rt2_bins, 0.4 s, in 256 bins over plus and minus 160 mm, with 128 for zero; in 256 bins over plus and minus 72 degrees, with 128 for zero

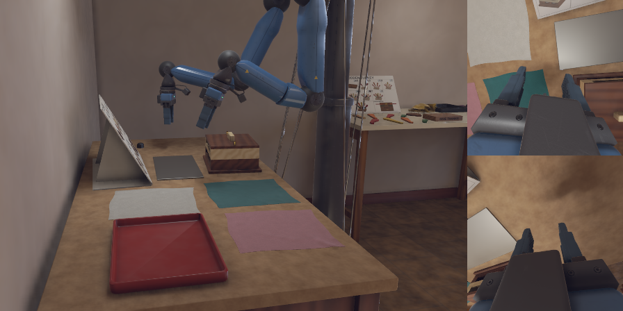R 546 -251 132, 0 1 -100, -22 -97 -1, 46. L 432 250 203, 39 3 -92, -24 -96 -14, 64. Base. Camera 546 1728 460, -14 -96 -24, -99 14 1

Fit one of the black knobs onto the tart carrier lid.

0 147 108 125 128 128 135 131 133 129 132 128 124 130 81 128 128 128
